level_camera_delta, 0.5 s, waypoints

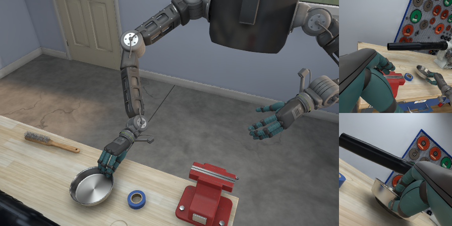R -216 774 577, -34 68 -65, -32 -73 -61, 0, tips 17 43 123, 21 58 125, 4 53 124, -12 56 121. L 281 558 629, -76 57 32, 42 5 90, 96, tips 15 12 123, 21 -106 124, 4 -106 125, -13 -107 122. Camera 813, 0 65 76, 100 0 0

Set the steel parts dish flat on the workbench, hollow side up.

R498479507497500503500t500527486i499481492m501492496r500497499 L500500500
